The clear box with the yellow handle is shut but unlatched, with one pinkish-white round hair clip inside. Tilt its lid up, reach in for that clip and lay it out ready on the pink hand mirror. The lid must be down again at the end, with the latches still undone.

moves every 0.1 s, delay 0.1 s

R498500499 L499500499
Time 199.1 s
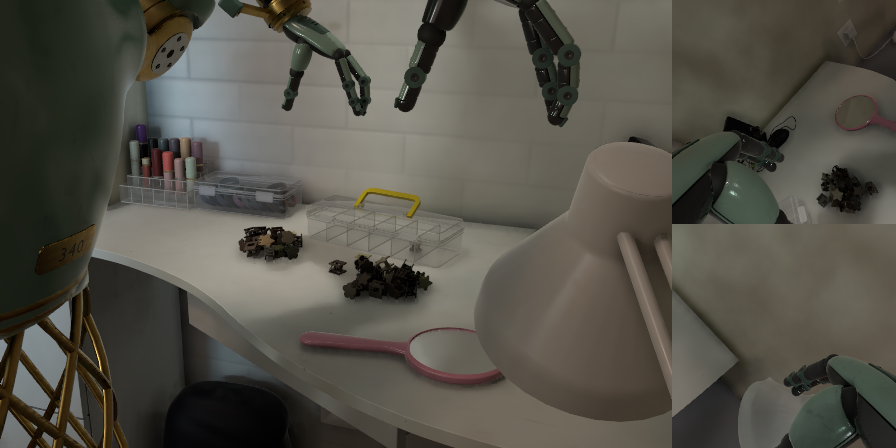C518 R525518361500600500594500466081t513490603i518589604m503590605e462466330 L499534470500600500406500534081t513510603i518411604m503411605e491468435

Lm500501500
Li498500500m500516499
Li496500500m500537488
Li496500500m501546468
Li497500500m502535463
Lm501515474
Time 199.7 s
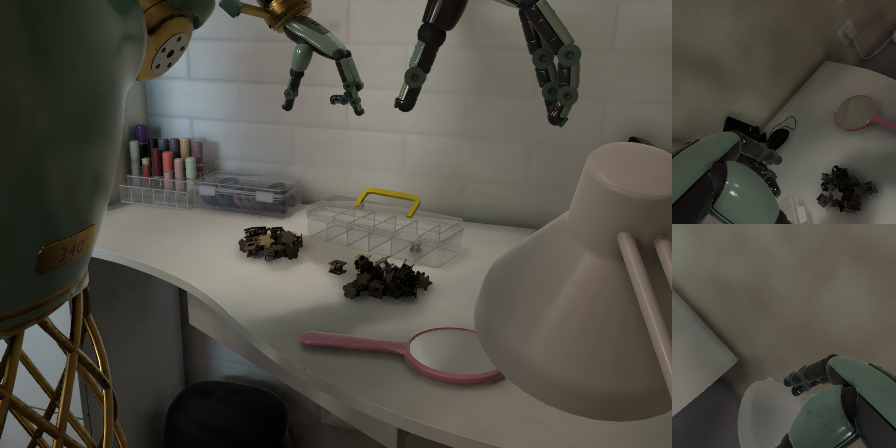C518 R525518361500600500594500466081t513490603i518589604m503590605e462466330 L499534470500600500406500534062t513510603i514411604m504460577e491468435

hold
Lm500501495
Lt500499500m500500496
L499502501501497498500t500491501i500508501
L500507504502492496500t500486501i500511501
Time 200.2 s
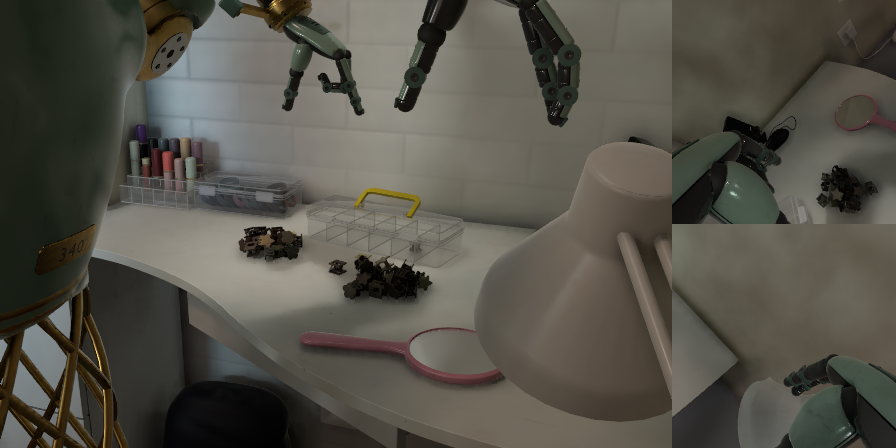C518 R525518361500600500594500466081t513490603i518589604m503590605e462466330 L499535470501600500406501533057t513508604i513414605m505463563e491468435

L501512506502488493500t500486501i500514501
L503516507503486492500t500488500i500513500
L503517508503484492500t500496500i500503500
L503517508503484491500t500489500i500510500m500500499
L504517507503484491500t500496500i500504500
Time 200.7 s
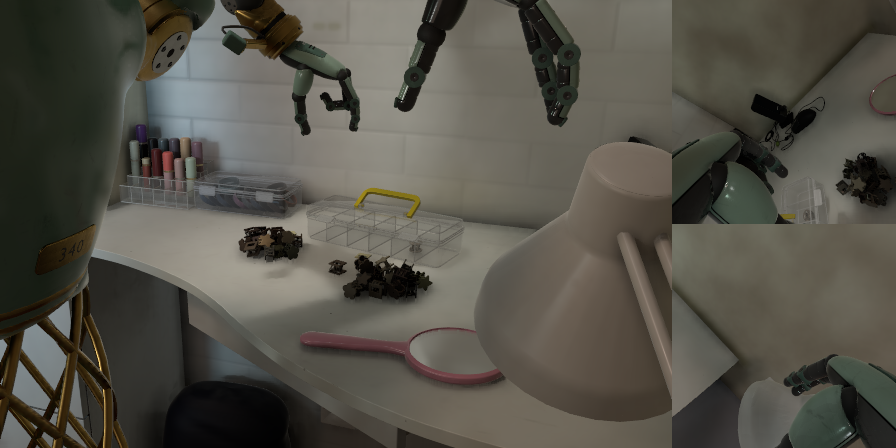C518 R525518361500600500594500466081t513490603i518589604m503590605e462466330 L502544475516598508401516504029t513489605i513432605m505463562e490470439

L504517507503484491500i500505500
L504517508503483491500t500496499i500506499
L504517508503483491500t501484497i501518497m500500498
L504517508503484491500t500496500i500504500m501500500
L504517508504484491500t500504501i500494501m500500501
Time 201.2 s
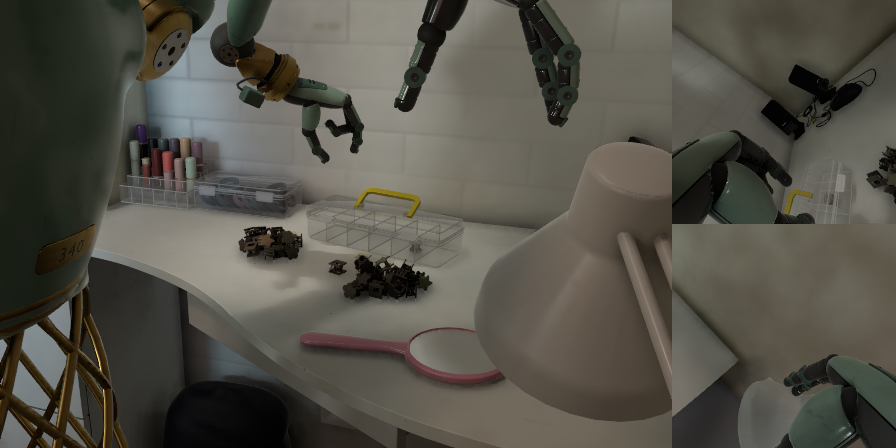C518 R525518361500600500594500466081t513490603i518589604m503590605e462466330 L506553480527595518407531478012t513479603i513445604m505463561e489474446

L504517507504484491500
L504517507503484492500m500500501
L504517508503484492500
L504517508503483491500
L504517507503483491500
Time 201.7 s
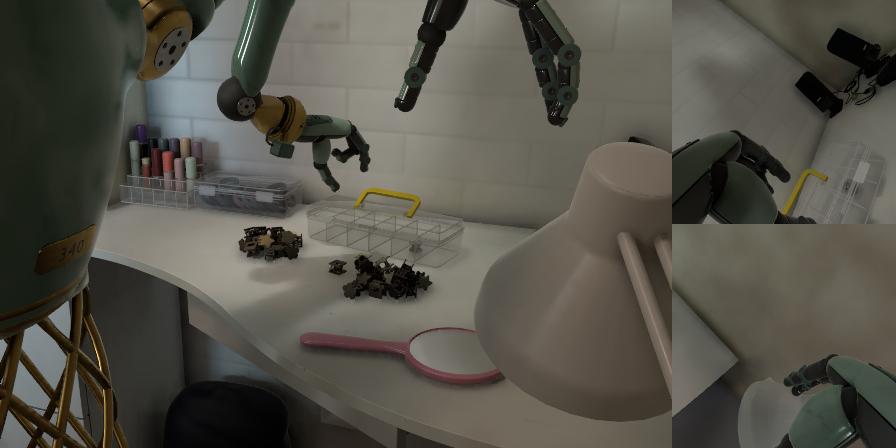C518 R525518361500600500594500466081t513490603i518589604m503590605e462466330 L510563485535587535427548452025t513486605i513435605m505463562e487483456

L505517507503484491500e498526514
L505517508503484491500
L505517508503484491500
L504514506503487492500
L502510504502490494500
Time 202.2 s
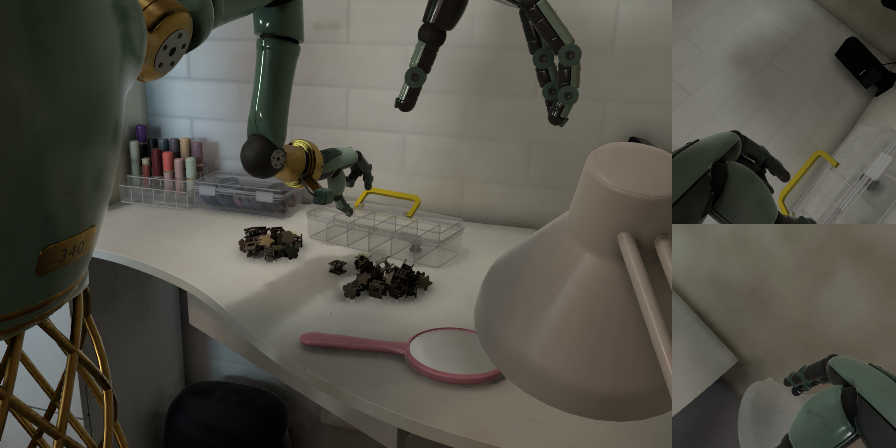C518 R525518361500600500594500466081t513490603i518589604m503590605e462466329 L513572490536580548449560438025t513486605i513435605m505463562e483498464

L500506502501494496500
hold
L499500499500500500500
hold
hold
hold
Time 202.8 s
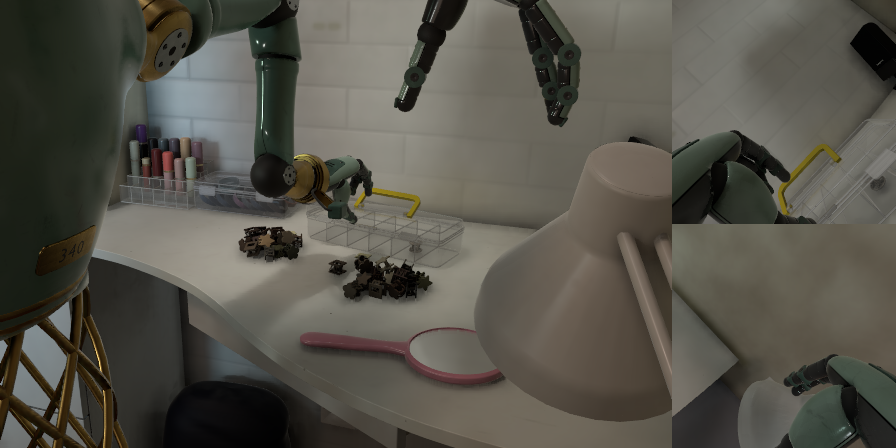C518 R525518361500600500594500466081t513490603i518589604m503590605e462466329 L513573490536579550454562436025t513486605i513435605m505463562e482501465

hold
L497499499
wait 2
L499500500
L503507505
L506514510501500499500
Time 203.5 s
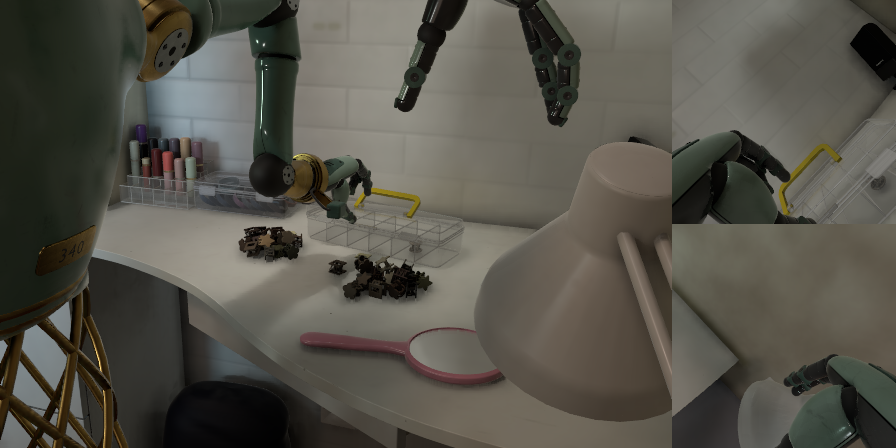C518 R525518361500600500594500466081t513490603i518589604m503590605e462466329 L513574491536579550454562436025t513486605i513435605m505463562e481502465

L507517513502499498500
L507516514
L506511511501500499500
L504504508
L503501505
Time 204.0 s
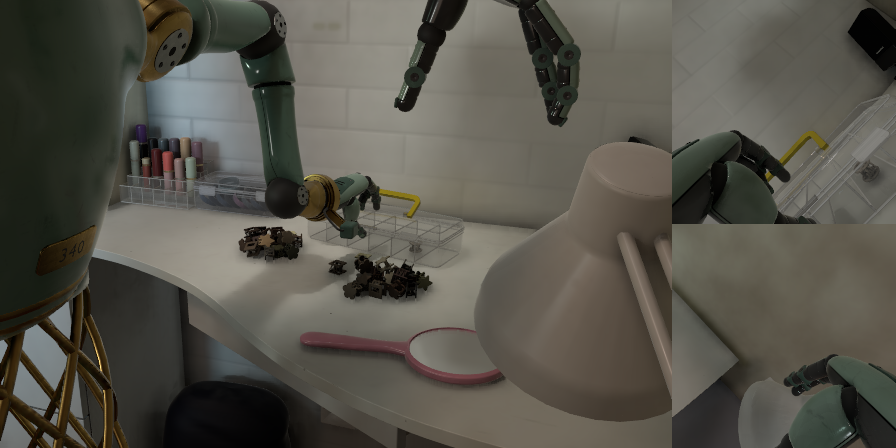C518 R525518361500600500594500466081t513490603i518589604m503590605e462466329 L518581498537577553456564437025t513486605i513435605m505463562e477511467

L502499503
L501496502
L499494501
L499492500
L499489500
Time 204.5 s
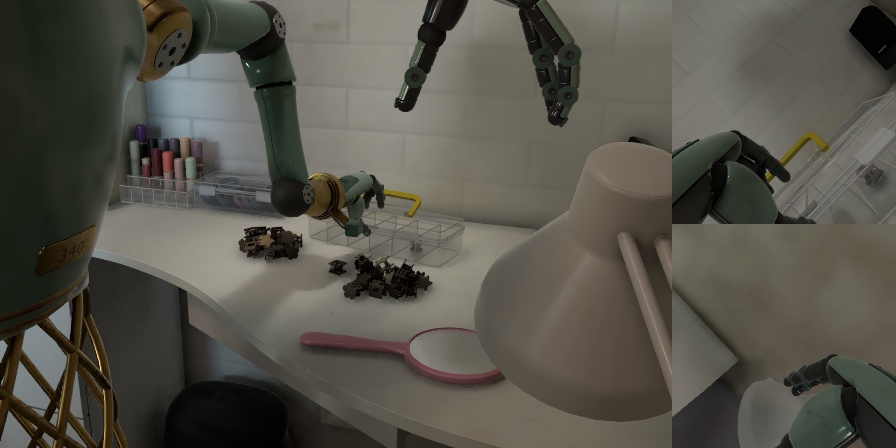C518 R525518361500600500594500466081t513490603i518589604m503590605e462466329 L519580499537577552456564437025t513487605i513435605m505463562e478509467

L500483501
L502478504499500501500
L504474507498500502500
L506473511496500503500
L509474514495500503500
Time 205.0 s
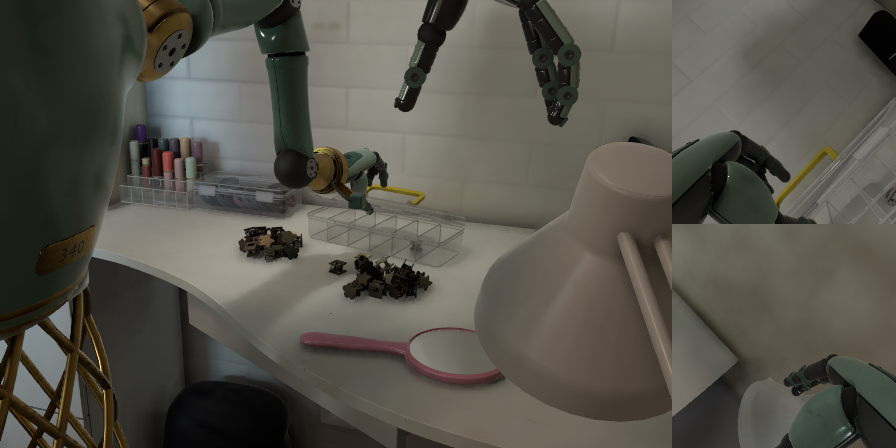C518 R525518361500600500594500466081t513490603i518589604m503590605e462466329 L521570502536579550454562436025t513487605i513435605m505463562e485495462

L510477516495500504500e510477486
L510482517494500504500e508484488
L510486516494499504500e503490493
L509490513496499503500
L507492511497500502500
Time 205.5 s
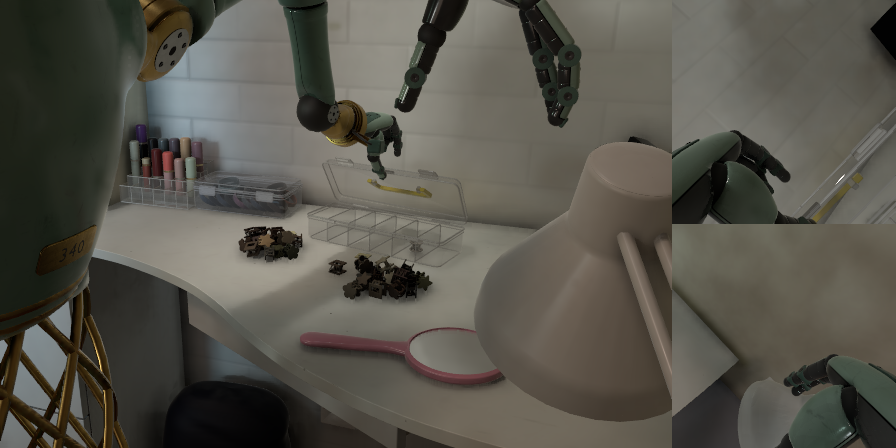C518 R525518361500600500594500466081t513490603i518589604m503590605e462466329 L527560511529587541450550429025t513487605i513435605m505463562e487486457

L504495508498500502500
L501496503498501501500
L496496490498502502500
L491496476496503503500e504488490
L488499463493505505500e506484485
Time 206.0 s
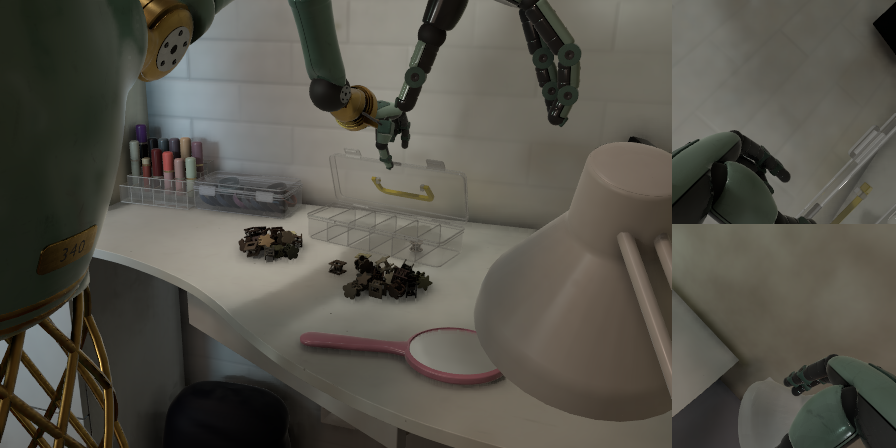C518 R525518361500600500594500466081t513490603i518589604m503590605e462466329 L527558509526590535446544428025t513487605i513435605m505463562e487482454

L490505457491506507500
L503520466489507509500
L516533479487507510500
L519533489489505509500
L514524494492504506500
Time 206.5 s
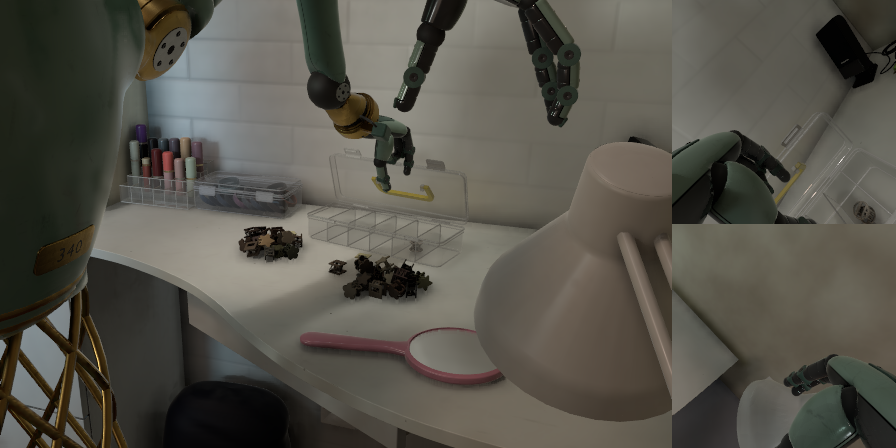C518 R525518361500600500594500466081t513490603i518589604m503590605e462466330 L529568493515597517434522428025t513487605i513435605m505463562e491483452

L506512496
L500502497
L498498497500500500500
hold
hold
